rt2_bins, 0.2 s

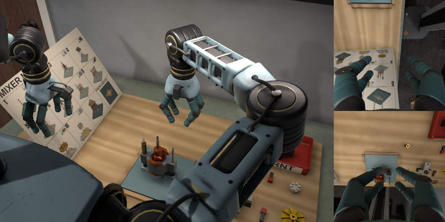R 522 -127 211, -3 0 -100, -2 -100 0, 26, tips 18 -21 131, 19 21 131, -19 21 131, -19 -21 131. L 391 194 215, 1 -1 -100, -100 6 -1, 74, tips 18 45 131, 19 -45 131, -19 -45 131, -19 45 131. Base. Camera -116 -324 780, 72 27 -64, 34 -94 -1

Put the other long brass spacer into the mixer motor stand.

0 140 107 124 128 127 209 195 128 128 128 128 128 128 128 128 128 128 128 128 128 128 128 128 128 128 85 128 128 128 128 128 128 128 128 128 128 128 128 128 128 128
